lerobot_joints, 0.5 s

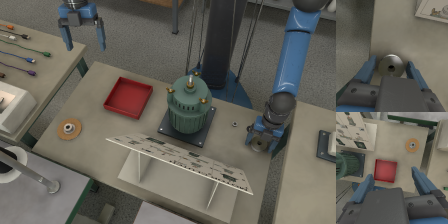R joints 38 5 116 15 -106 -42, 435 -426 350, 34 6 -94, 17 -99 0, 94. L joints -2 16 37 4 -38 -12, 507 194 16, 26 -5 -96, -18 -98 0, 75. Torso joints 845. Base. Camera 938 -45 914, -49 -13 -86, -20 98 -3
{"right_j1.pos": 38.5, "right_j2.pos": 4.5, "right_j3.pos": 116.1, "right_j4.pos": 15.3, "right_j5.pos": -106.5, "right_j6.pos": -41.8, "right_grip.pos": 100, "left_j1.pos": -1.6, "left_j2.pos": 16.3, "left_j3.pos": 36.8, "left_j4.pos": 3.9, "left_j5.pos": -38.0, "left_j6.pos": -11.7, "left_grip.pos": 80, "t1.pos": 845.0, "forward.pos": 0.0, "left.pos": 0.0, "turn_left.pos": 0.0}

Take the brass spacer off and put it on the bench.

{"right_j1.pos": 38.6, "right_j2.pos": 4.5, "right_j3.pos": 116.2, "right_j4.pos": 15.4, "right_j5.pos": -106.5, "right_j6.pos": -41.9, "right_grip.pos": 100, "left_j1.pos": -1.9, "left_j2.pos": 10.3, "left_j3.pos": 53.2, "left_j4.pos": 2.6, "left_j5.pos": -48.5, "left_j6.pos": -10.5, "left_grip.pos": 45, "t1.pos": 845.0, "forward.pos": 0.1, "left.pos": 0.1, "turn_left.pos": 0.0}
